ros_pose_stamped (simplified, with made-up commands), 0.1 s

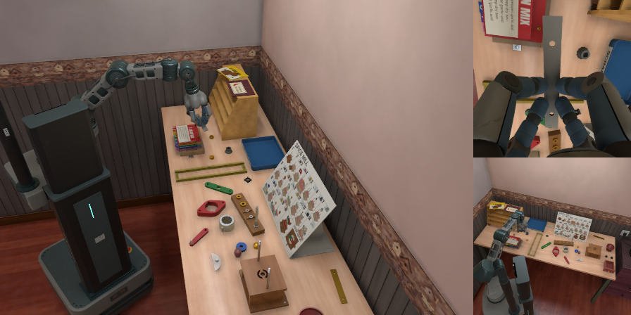R -263 -588 217, -11 -16 -98, -91 -38 16, 19, tips 0 -20 158, 19 0 158, 0 19 159, -20 0 159. Base. Camera -1490 355 1184, 57 -55 -61, -69 -73 1
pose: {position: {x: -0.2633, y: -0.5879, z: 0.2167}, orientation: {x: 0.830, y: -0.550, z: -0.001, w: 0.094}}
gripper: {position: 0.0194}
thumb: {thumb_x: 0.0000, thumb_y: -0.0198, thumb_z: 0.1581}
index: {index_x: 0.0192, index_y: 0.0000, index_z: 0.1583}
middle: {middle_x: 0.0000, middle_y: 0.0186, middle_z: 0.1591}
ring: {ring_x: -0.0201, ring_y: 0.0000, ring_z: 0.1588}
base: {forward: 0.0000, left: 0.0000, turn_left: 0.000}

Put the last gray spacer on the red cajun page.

pose: {position: {x: -0.2577, y: -0.5878, z: 0.2135}, orientation: {x: 0.827, y: -0.554, z: -0.001, w: 0.090}}
gripper: {position: 0.0048}
thumb: {thumb_x: 0.0000, thumb_y: -0.0019, thumb_z: 0.1491}
index: {index_x: -0.0057, index_y: 0.0000, index_z: 0.1444}
middle: {middle_x: 0.0000, middle_y: -0.0082, middle_z: 0.1433}
ring: {ring_x: 0.0058, ring_y: 0.0000, ring_z: 0.1439}
